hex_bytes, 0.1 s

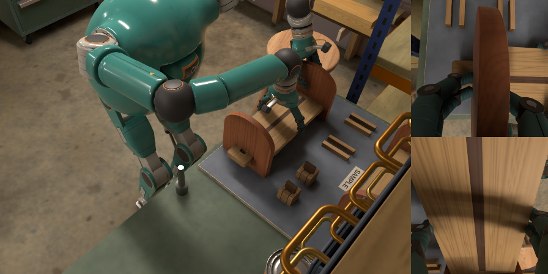R 237 842 789, 13 98 14, -72 0 69, 122, tips 0 -70 146, 12 69 147, -12 69 147. L 321 796 893, 24 92 -32, -70 -6 -71, 11, tips 0 14 145, 12 -14 146, -12 -14 146. Base. Camera 1767, 1 76 65, 100 -2 0

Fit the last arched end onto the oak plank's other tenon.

80B80280D7FB8117FA26D8007E98008008008008007F28007F37EF80981A814812FFF800800800800800800800800800800800800
